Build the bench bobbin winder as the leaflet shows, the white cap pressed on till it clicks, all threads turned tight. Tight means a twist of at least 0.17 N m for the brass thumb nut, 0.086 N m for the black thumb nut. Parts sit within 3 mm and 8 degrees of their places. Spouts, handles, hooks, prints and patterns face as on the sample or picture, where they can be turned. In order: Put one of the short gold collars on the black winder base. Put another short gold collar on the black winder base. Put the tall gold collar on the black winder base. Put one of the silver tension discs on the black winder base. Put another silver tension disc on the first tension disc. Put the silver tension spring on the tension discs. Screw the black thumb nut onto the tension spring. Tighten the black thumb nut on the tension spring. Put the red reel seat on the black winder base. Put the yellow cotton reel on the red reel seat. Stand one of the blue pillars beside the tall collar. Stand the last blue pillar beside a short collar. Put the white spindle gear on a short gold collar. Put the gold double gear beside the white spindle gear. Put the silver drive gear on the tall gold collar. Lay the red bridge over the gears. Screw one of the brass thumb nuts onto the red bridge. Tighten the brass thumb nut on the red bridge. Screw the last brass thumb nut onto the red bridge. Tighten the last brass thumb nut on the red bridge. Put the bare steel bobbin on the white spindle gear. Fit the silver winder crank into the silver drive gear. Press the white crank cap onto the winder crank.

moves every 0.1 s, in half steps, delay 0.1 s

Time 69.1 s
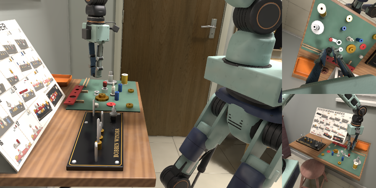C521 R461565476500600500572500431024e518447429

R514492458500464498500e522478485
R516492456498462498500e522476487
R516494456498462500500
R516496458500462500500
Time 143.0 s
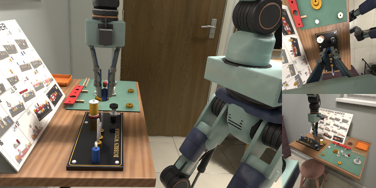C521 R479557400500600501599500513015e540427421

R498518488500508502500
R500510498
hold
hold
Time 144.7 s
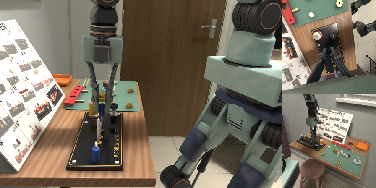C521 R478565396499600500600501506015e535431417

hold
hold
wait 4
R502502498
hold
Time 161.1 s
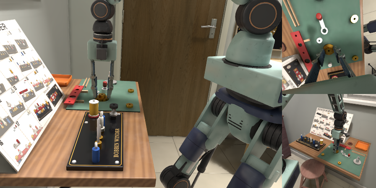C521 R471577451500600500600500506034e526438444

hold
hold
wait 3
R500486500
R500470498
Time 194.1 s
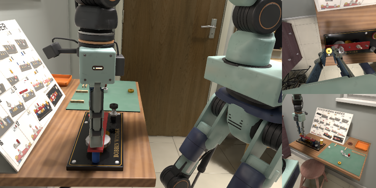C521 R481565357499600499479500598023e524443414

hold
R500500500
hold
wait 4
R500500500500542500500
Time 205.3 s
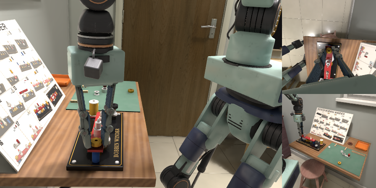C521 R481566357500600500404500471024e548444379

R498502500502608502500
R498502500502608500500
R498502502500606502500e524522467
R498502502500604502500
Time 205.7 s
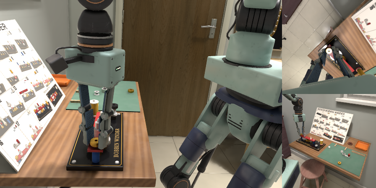C521 R481566357501600500413501550024e552447372

R498502502502606502500
R498500500502598500500
R498500500502560500500
R498500502502524500500
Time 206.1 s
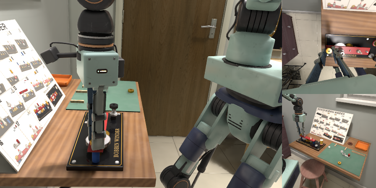C521 R481567357500600499469501595024e556452366

hold
hold
R498500502500454502510
R498500502500408502504
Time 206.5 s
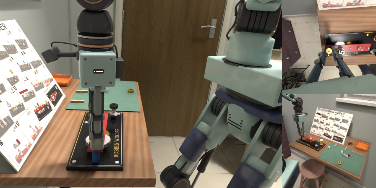C521 R481567357500600500470500595024e557453366

R500500502500394500500
R502500498500392498500
R500500500500394500500
R500500500500394500500
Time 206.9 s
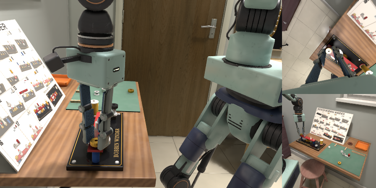C521 R481567357500600500410500544028e553448371

R502500500500394498500
R500500500500394498500
R500500498498396500500e484488524
R500500498498394500500
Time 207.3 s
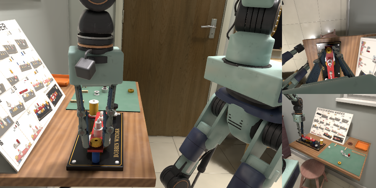C521 R481566357500600500406500467028e549444378

R502500500500392500500
R498500500500394500500
R500500500500394498500
R500500500500394498500
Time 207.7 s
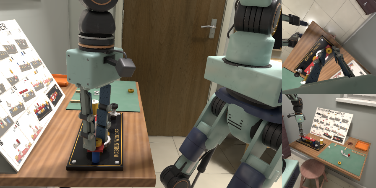C521 R481567357500600500459500409028e545442383

R500498500500394500500
R500500500500396500500
R500500500500396500500
R500500500500394498500
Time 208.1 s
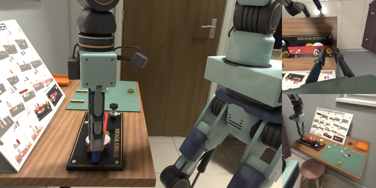C521 R481566357500600500537500407028e540440390

R502500502500392498500
R500500502500394500500
R500500500500394500500
R500500500500394498500
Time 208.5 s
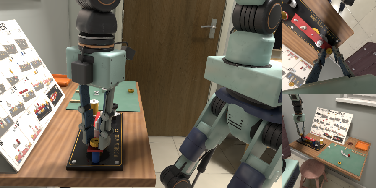C521 R481566357499600500593501463028e536440396

R500500500500392498500
R500500500498396500500
R500500500498394500500
R500500500500394500500
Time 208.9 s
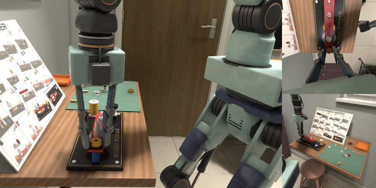C521 R481566357499600500591501542028e531440403

R500500500500394500500
R500500500500394498500
R500500502500392498500e482510522
R500500500500396500500
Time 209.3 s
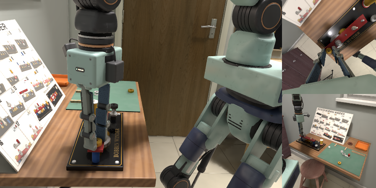C521 R481566357500600500533500594028e526442409

R502502498500394500500
R500502500500394500500
R498500500500394500500
R500500500500402498500
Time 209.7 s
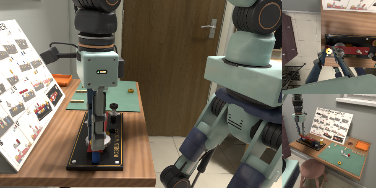C521 R481566357500600500454500589028e523444414

R500500500500440498500
R500500500498480500500
hold
R500500500500500500500
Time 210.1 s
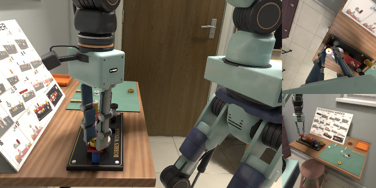C521 R481566357500600500425500566028e520446418

hold
hold
R500500500500546500491
R500500500500590500500
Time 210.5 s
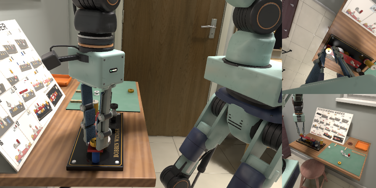C521 R481566357500600500428500569028e520446418

R500500500500606502500
R500500500500606502500
R500500500500606500500
R500500500502606500500
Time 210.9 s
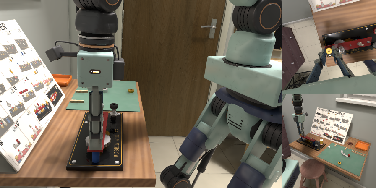C521 R481566357500600499498501600023e524443413

R500500500502608500500
R500500500502608502500
R500500500502604502500
R500500500500606500500
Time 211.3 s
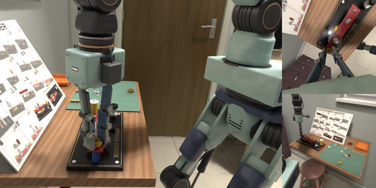C521 R481566357500600500571500570023e528441406

R500500500500608500500
R500500500502606500500
R500500500502606500500
R500500500500606500500
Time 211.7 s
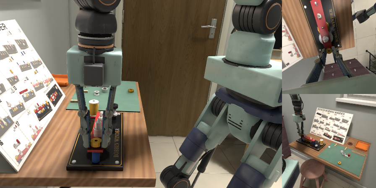C521 R481567357500600500600500497023e533440400

R500500500500606502500
R500500500502606502500
R500500500502604500500
R500500500500606500500
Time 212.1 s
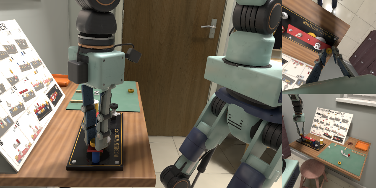C521 R481567357500600500567500426023e537440394

R500500500500606502500
R500500500500606502500
R500500500500606500500
R500500500500606500500
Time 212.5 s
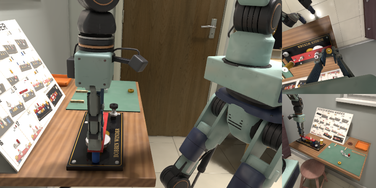C521 R481567357500600500493500400023e541441388

R500500500502608500500
R500500500502606500500e525512462
R500500500502606502500
R500500500502606502500
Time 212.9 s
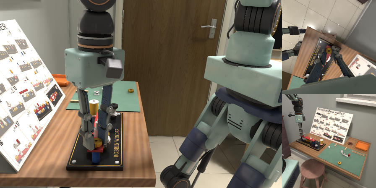C521 R481567357500600500423500437023e546443381

R500500500500604502500
R500500500500606500500
R500500500500606500500
R500500500500606502500
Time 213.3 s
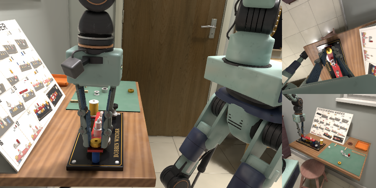C521 R481567357500600500401500512023e550446375

R498500500502604502500
R498500500502604500500
R498500500500608500500
R500500500500600502500
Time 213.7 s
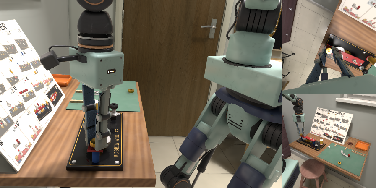C521 R481567357501600500440501580023e554450369

R498500500502560502500
R498500500502522500500
R498500500500504500500
hold
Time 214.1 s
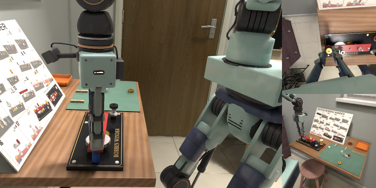C521 R481567357501600500473500596023e556453366

R498500500500492502510
R498500500500454500505
R498500500500414500500
R498500500500396500500e486480523
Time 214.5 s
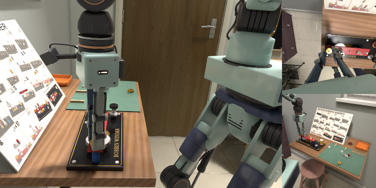C521 R481567357500600500452500588023e556452367

R498500500498394500500
R500500500498392500500
R500500502500392500500
R502500500500392500500
